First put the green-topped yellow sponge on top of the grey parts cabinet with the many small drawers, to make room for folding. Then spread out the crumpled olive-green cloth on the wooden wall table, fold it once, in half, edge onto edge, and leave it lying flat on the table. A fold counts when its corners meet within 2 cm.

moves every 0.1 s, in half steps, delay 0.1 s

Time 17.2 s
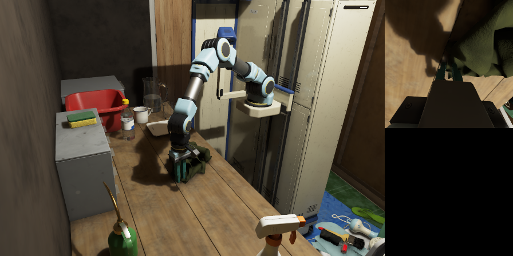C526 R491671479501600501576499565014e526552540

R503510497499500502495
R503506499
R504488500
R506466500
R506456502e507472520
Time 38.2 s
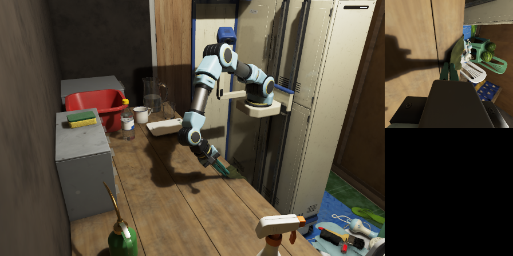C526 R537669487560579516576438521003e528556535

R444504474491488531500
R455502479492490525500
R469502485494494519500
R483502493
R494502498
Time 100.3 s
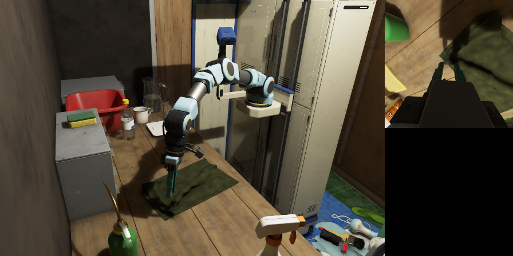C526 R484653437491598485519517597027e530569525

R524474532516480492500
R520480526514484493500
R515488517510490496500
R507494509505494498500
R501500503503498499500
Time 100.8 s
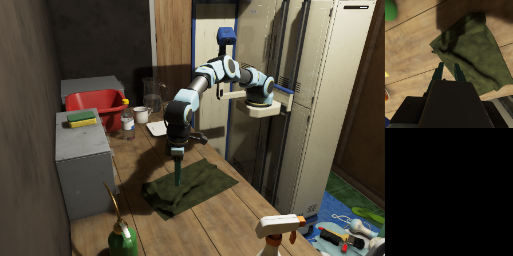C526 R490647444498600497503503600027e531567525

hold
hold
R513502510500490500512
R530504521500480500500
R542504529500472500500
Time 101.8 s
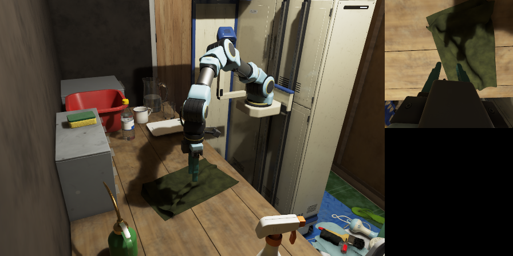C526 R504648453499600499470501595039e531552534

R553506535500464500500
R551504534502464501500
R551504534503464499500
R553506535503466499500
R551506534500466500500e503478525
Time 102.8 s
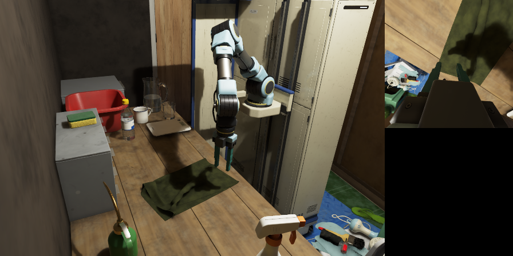C526 R533650471499600499416500555039e536536547

R537504524503474499500
R525506517502482501500
R514504508500490500500
hold
hold
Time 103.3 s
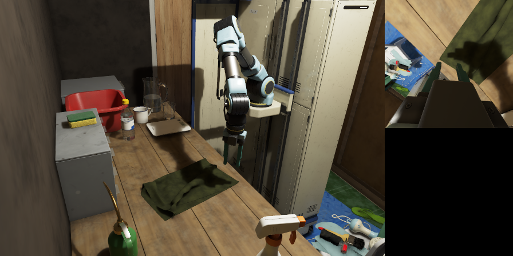C526 R541650477499600500407500536039e538533549

R503514499500492500497
R508528497500484500500
R513542495501476498500e482526482
R514548493500472500500e481530479
R511544494500476500500
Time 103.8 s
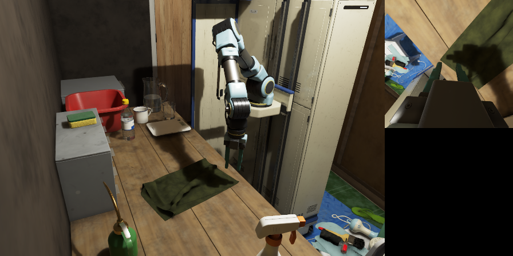C526 R543655476500600500403500525036e536536546

R508538497500480500500
R503538499
R503540499
R503540499
R500534500500500500490
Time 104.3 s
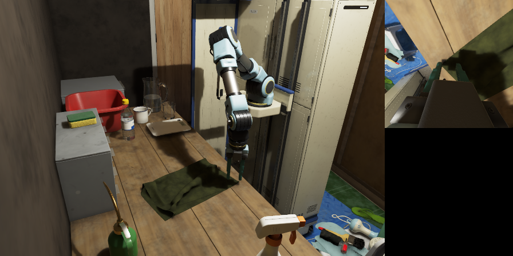C526 R545667475500600500401500512036e533543541

R492520503
R485508505500500500479
R484504506
R486504507500500500491
R489504506500500500493
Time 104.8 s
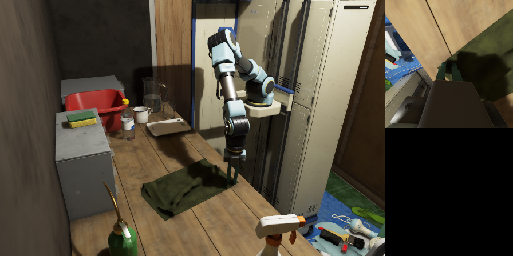C526 R543671476500600500401500511014e532545540

R493504506
R498504506500500500495
R498500506
R496488505
R490476502
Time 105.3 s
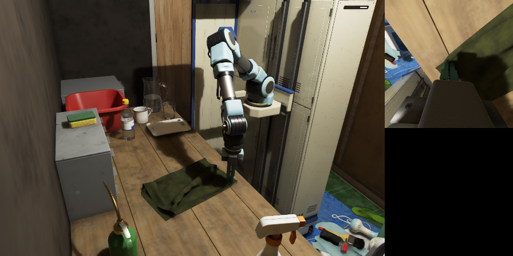C526 R541671477500600500401500511002e531544541

R490474502
R492478503e495492517
R496486500
hold
hold
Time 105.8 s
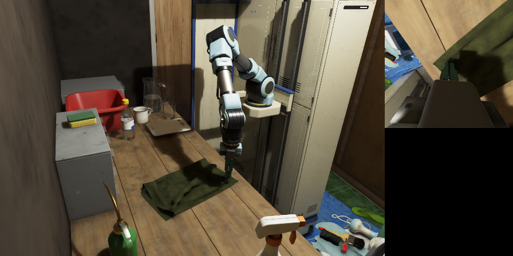C526 R539665478500600500401500511002e531542545

hold
hold
R491478505501500507500
R481454509502500516500
R476440511502500520500
R478444512503500523500
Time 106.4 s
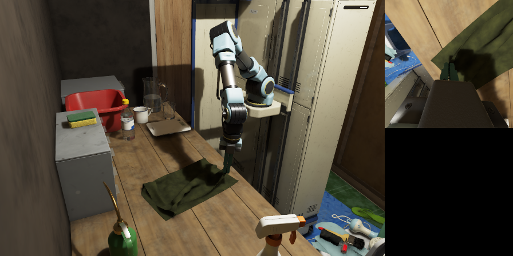C526 R536658479493600501401493511002e534538546

R491470507503500525500
R506502500503500525500
R518524499502500522500
R520532498502500520500
R523534497502500520500e532514455
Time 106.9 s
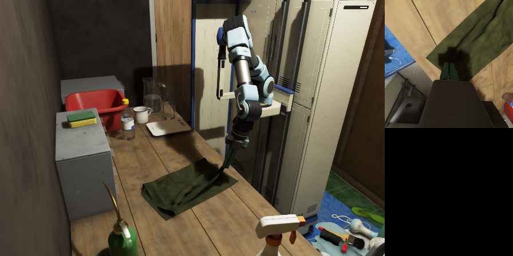C526 R536655480472596503405472511002e546531543

R523536497502500520500
R523536497500500520500
R524534495500500520500
R520530498501500518500
R518526499503500514500
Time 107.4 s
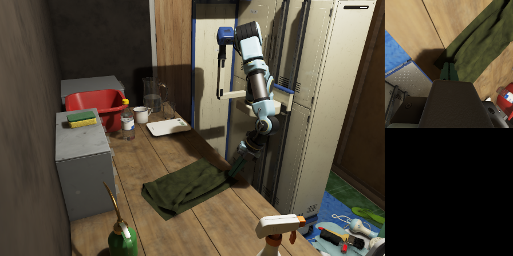C526 R543665479455589505411455510002e556536530

R512516498501500509500
R503506499
hold
hold
hold
hold
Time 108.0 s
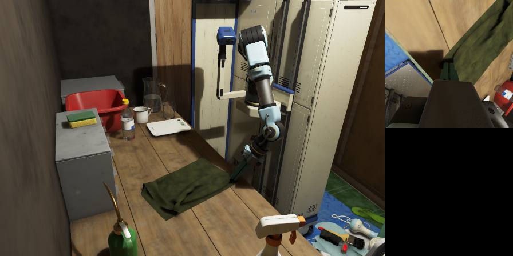C526 R544667479450587505414450510002e560539526

hold
R502498501500500500514
R502496501500500500524
R504492500
R506486500
R516468498
R520450498501502498500
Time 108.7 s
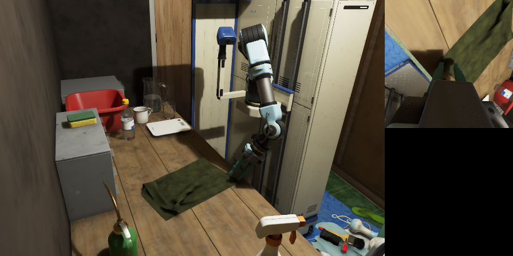C526 R545665479450587505414450510026e561538527

R505446498499508493500
R477456499495516487500e472476540
R451472497492522482500e451488540
R436490497491526479500e442498534
R427498498490528476500e439504533
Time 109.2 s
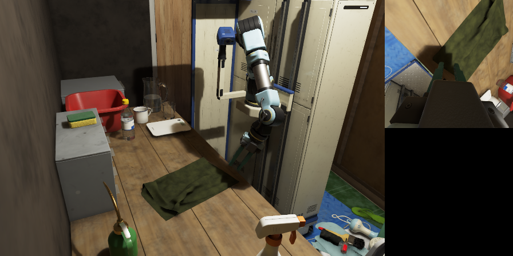C526 R542653478459591507412458520026e557531536

R427498498490528476500e439510533
R427498498490528478500e437514532
R430498497490526478500
R429498494490526478500
R427500493490528476500
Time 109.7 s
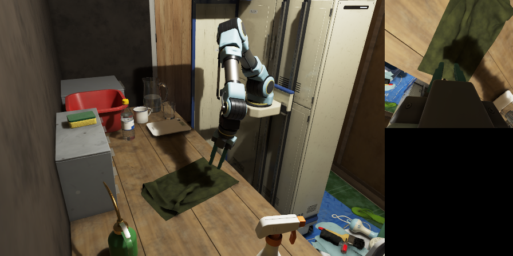C526 R523652477481598506414480547026e540534544

R428500491490528476500
R428500490489528480500
R421502486491530490500e453538513
R409504484493534497500
R407506483495536502500
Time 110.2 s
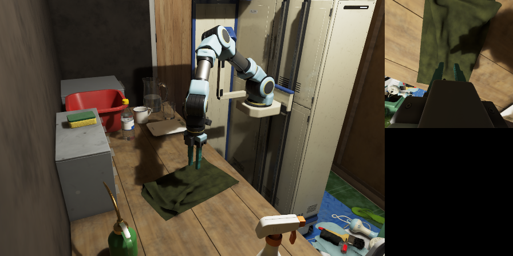C526 R502651474499600500428500570026e525544550

R406506480494536504500
R410508477494536504500
R407508478497536503500
R412508478497536503500
R415510480494534504500
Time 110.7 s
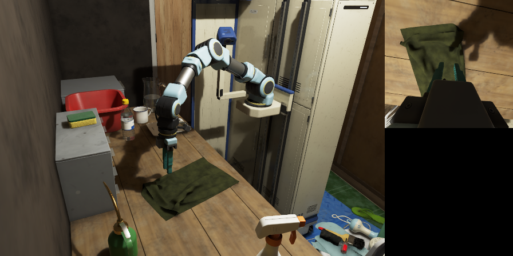C526 R476652469497600496456502590026e519556545

R433508485494526504500
R453506489497518503500
R476502494499510502500
hold
hold
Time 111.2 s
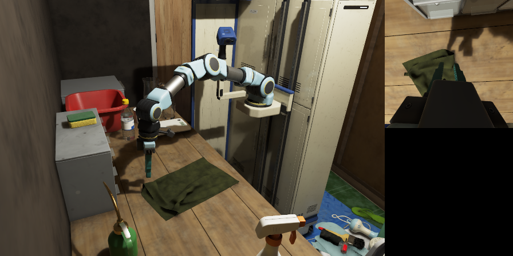C526 R460654465494600494476504597026e516569539

hold
R491520501499500502474
R482540501e488530504
R482550501497500501500
R482546501497500503500
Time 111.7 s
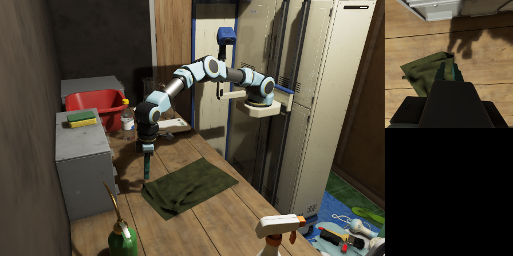C526 R458658465493600494477504597014e515572539

R487542501
R491538501
R497534501
R498530499
R493518501497500501500
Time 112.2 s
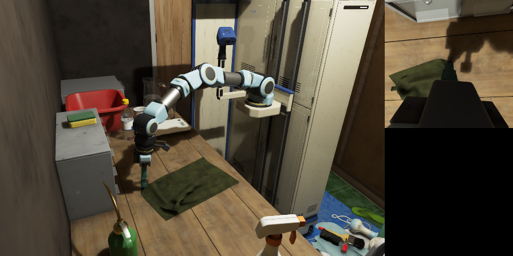C526 R455669466492599492477506597000e513579539

R485508505497500503500
R479504509498500504500
R478504506498500506500
R477504508496500505500
R480500507497500503500
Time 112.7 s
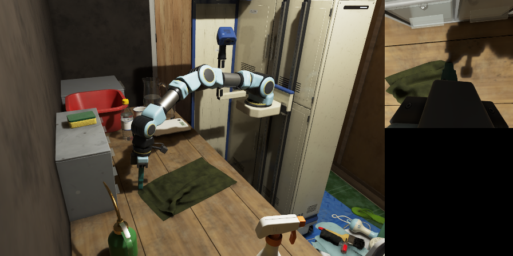C526 R451671466489599490476507597000e512580539

R489480506
R502458501499500502536
R519446491500502500500
R540450478502504496500
R559458464502504494500
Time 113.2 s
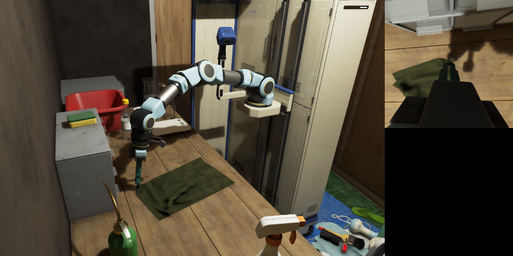C526 R450663467488599489477508597010e512575541

R571464454502506494500
R578470448502506494500
R574476447502506494500
R573482440499508497500e531498467
R573488435496508498500
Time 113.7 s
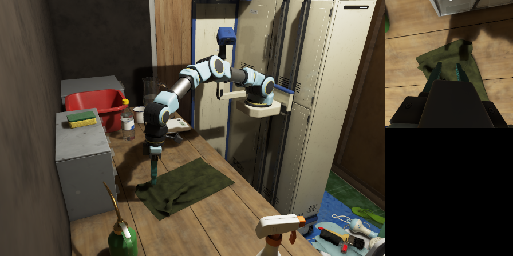C526 R468653454492599491482507598036e521569533

R568494435494508500500
R561500437493506501500
R544500451495506502500
R532502466496504500500
R516502483
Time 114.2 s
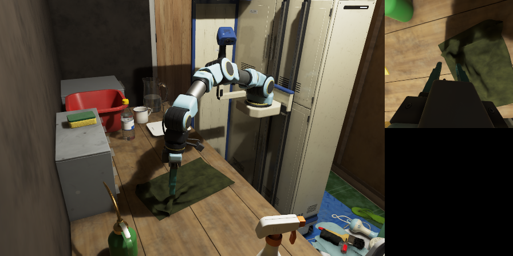C526 R485651437491599488489511599036e530570524

hold
hold
hold
R495512496503492503497
R487524490506482507497
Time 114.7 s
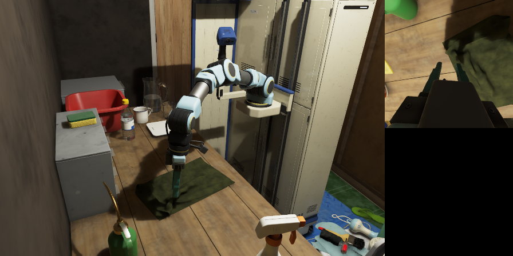C526 R487652435491599487489512599036e531571523

R483532484510474508500
R481536483511470511500
R485536485509472510500
R485532489507476509500
R490536492504484506500
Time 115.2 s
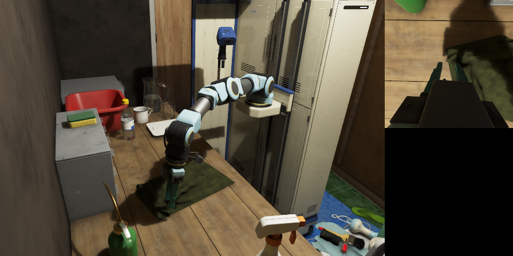C526 R482660431486599492465502594033e534587516

R494542493
R498544495
R498540499502500501490
R495524507
R496510514500500500482
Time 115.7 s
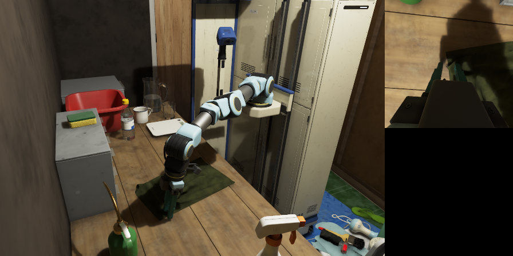C526 R481671430484599493460500592025e537602512

R494500519
R497500518500500500493
R502502512500500500494
hold
R503502503
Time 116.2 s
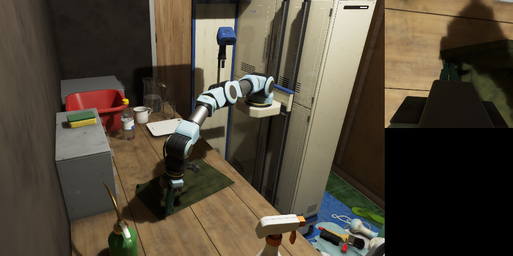C526 R481671434484598493460500592003e533591516

R504500502
R501486503
R498474504
R496470505
R496478505
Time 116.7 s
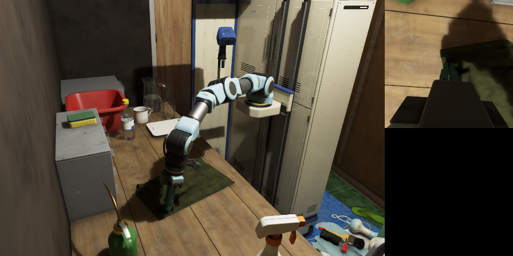C526 R481667435484598493460500592003e532587517

R498488504
hold
hold
R500502500
R500500500500502500500
R497494501494510498500
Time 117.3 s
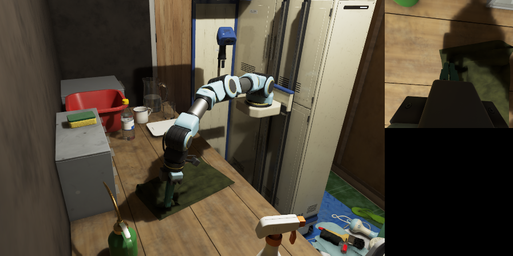C526 R480665435484598493460500592003e532585518

R495488502491518496500
R491482505487526495500
R492480503485532494500e480466526
R488478504483532493500e479466528
R490484502483532493500e486468522
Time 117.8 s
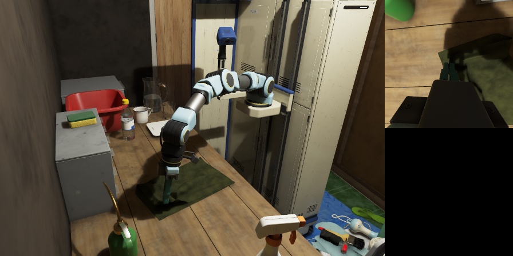C526 R478661436486598487478510597003e529579522

R491490501485534494500e494476515
R495498496487536495500e497486507
R494502493489536495500
R494506493492536494500
R494508493492534494500
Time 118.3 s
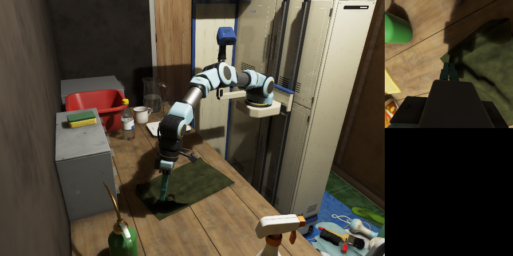C526 R476658435485597479511523597003e527574525

R497510492492532494500
R496506494493526497500
R498506495494520498500
hold
hold
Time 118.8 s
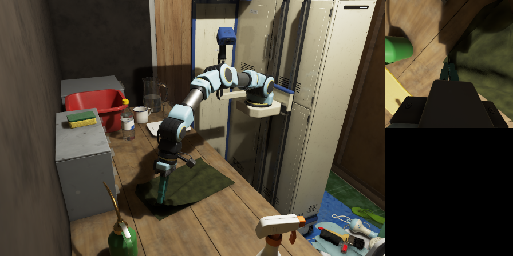C526 R475660433484596477538528588003e528575524

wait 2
R500502500
R501512498499496502500
R502524494500490504500
R502530494500486504500
R503528493500486504500
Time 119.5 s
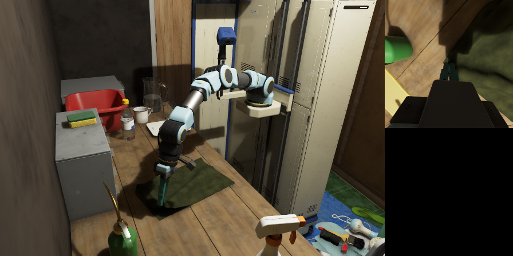C526 R475662432483596476535529589003e528576523

R502524494500490504500
R502520494501492503513
R500510496499494502500
R500502496500498500517
R498496495
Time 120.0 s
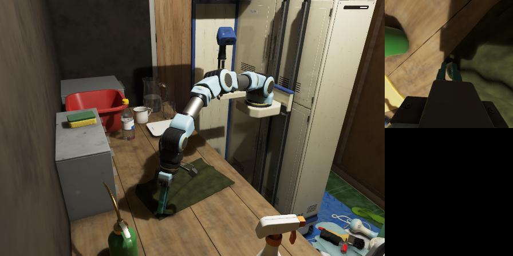C526 R476668431482595475526529592016e528579522

R499496491500500500500
R499488487494500504500
R500476485491500507518
R504454500494498504500
R513442516503494499500
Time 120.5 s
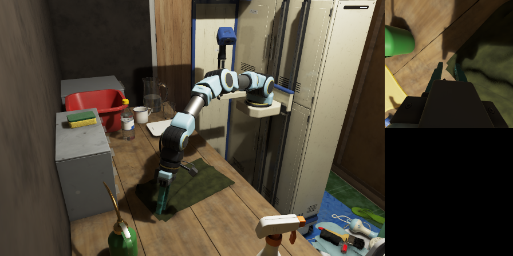C526 R475664428480594472525533591035e529578522

R520442530513488495500
R529452534521482491500
R529458534521480491500
R527462533519482491500
R521470528516486494500
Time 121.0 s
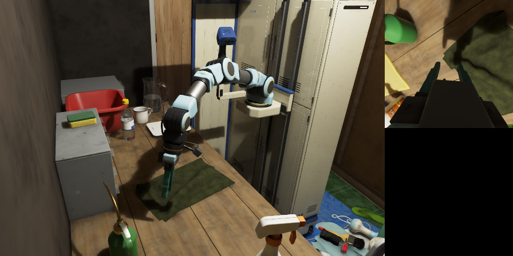C526 R481650435487597480515521597044e530569525

R515480517512490496500
R510492508
R503500503503498499500
hold
hold
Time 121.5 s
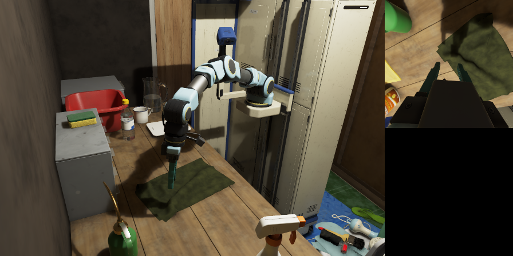C526 R484645439492599488507512599044e531567525

R496518490503494508490
R489536476506486516500
R485550463509480521500
R479554461509478525500
R483556463508478527500
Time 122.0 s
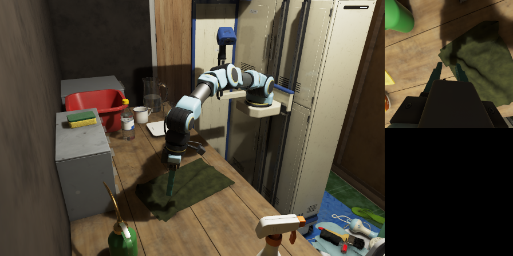C526 R482651434484598492497508600034e534576519

R483550469507480525500
R488548478506488516500
R494548484503494508500
R497544492
R498538499500500500489
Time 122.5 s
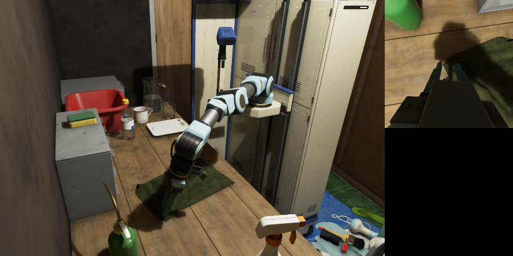C526 R478665427468595494482500598034e541598510

R500526506500500500500
R500510515500500500483
R499500519
R499502517500500500486
R502500512e488468514
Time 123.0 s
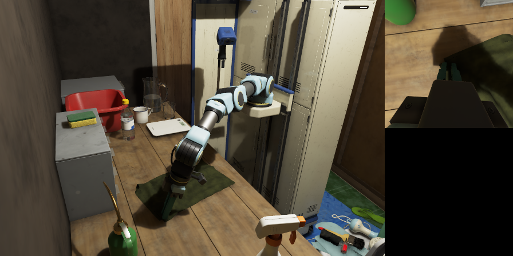C526 R478671429468595494482500598012e539593511

R503502508
R503502503
R504498500
R504484500
R502472501
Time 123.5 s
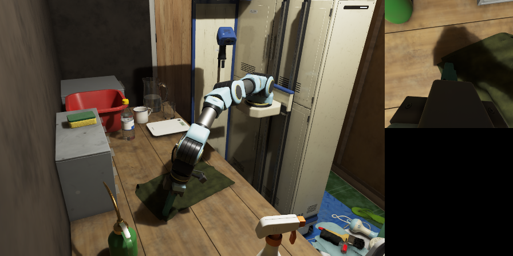C526 R479670431468595494482500598000e537589513

R500476500
hold
hold
hold
R502502496502490501534
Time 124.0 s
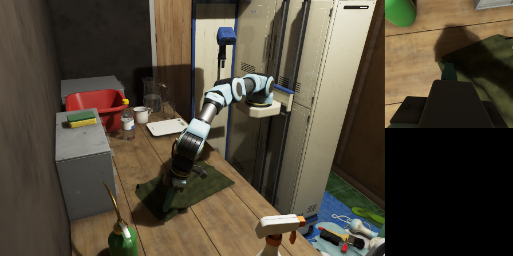C526 R479666431468595494482500598000e537586514

R501502492504480502500
R501502487506472500500
R500502485506468500500
R501504483506468500500
R502502484506468500500
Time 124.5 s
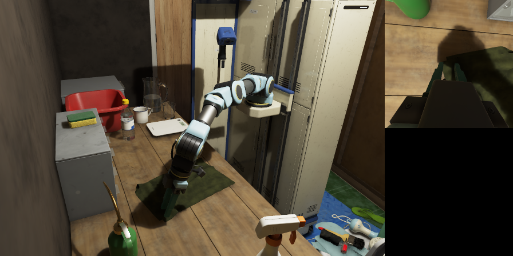C526 R479666428469595491460495592033e538589513

R503504488506474502500
R499502493504482502500
R500506496
R501508498
R500514500500500500500
